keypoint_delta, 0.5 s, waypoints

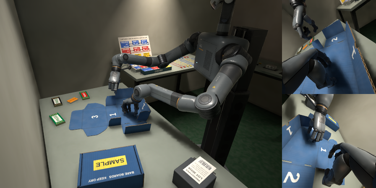R -162 538 1064, -8 100 -1, -14 -2 -99, 21, tips 18 21 107, 26 72 109, 6 44 75, -13 40 66. L -42 613 921, 1 100 -1, 68 -1 -73, 45, tips 17 -16 123, 26 -78 125, 6 -78 125, -15 -78 121. Base. Camera 644, 1 46 89, 100 -3 0

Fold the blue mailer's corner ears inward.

R464536495478499492492499500t500500500i500500500m500500500r500500500 L501522500503500497497500504t500500500i500500500m500500500r500500500 B500500500
